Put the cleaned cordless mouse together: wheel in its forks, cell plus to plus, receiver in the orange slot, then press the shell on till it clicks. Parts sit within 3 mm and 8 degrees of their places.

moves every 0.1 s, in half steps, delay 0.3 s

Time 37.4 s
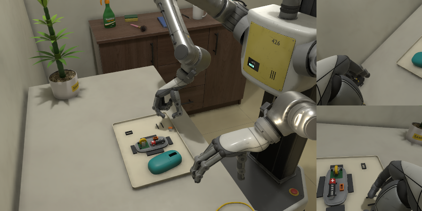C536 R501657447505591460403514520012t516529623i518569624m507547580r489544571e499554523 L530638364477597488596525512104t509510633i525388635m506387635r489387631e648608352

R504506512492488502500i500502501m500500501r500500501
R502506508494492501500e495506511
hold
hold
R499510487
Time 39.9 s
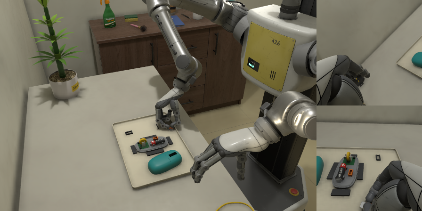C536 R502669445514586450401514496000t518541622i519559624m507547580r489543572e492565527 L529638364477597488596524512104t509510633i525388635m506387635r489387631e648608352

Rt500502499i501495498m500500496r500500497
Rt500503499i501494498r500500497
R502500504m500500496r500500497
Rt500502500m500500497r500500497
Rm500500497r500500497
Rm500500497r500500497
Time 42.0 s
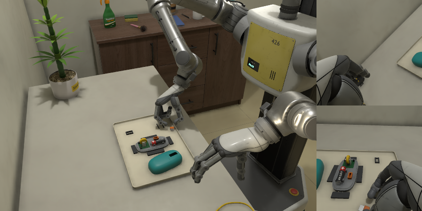C536 R503665447514586451401514496012t516530623i518568624m507547580r489543571e493562530 L530638364477597488596524512104t509510633i525388635m506387635r489387631e648608352

R502492508
hold
hold
R503510488500504500500
R506522473500510500500
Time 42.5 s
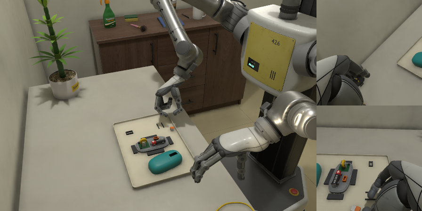C536 R503659452514586451401514496008t517533622i518568624m507547580r489543571e494557535 L530638364477597488596525512104t509510633i525388635m506387635r489387631e648608352

R506532473500510500500
R503536481498506499500
R503532492
R503522499
R502512504
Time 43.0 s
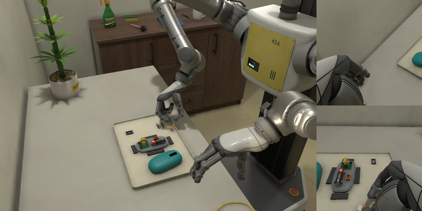C536 R504664447511586450401514501008t517533622i518568624m507547580r489543571e493561528 L530638364477597488596524512104t509510633i525388635m506387635r489387631e648608352

R501504503
hold
Rt500500501i500498500
Rt500503501i500495500
Ri500495500
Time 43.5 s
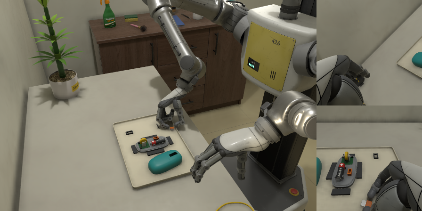C536 R504669446512585449401514502007t517534621i518568624m507547580r489543571e492565525 L530637364477597488596525512104t509510633i525388635m506387635r489387631e648608352

Ri500494500
Rt501503501i501494500
Ri501494500
Rt501504501i501494500
Ri500499499
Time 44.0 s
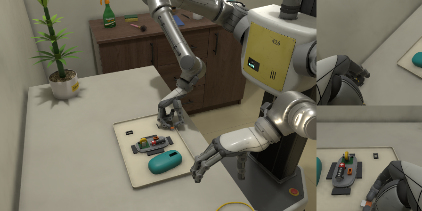C536 R504669446512585449401515502004t517535622i519562624m507547580r489543571e492565525 L530637364477597488596525512104t509510633i525388635m506387635r489387631e648608352

hold
Rt501505500
hold
Rt501505500
hold
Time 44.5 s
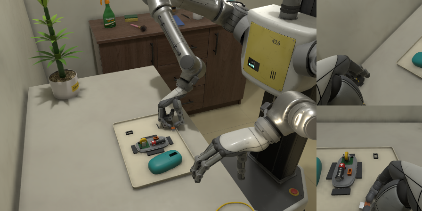C536 R504668446512585449401515502003t517535622i519560625m507547580r489543571e492565525 L530637364477597488596525512104t509510633i525388635m506387635r489387631e648608352

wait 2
Rt500502500
Rt500503499i501495498
Rt500505499i501493497m500500496r500500497
Ri501494497
Rr500500497
Rt500504500m500500497r500500497
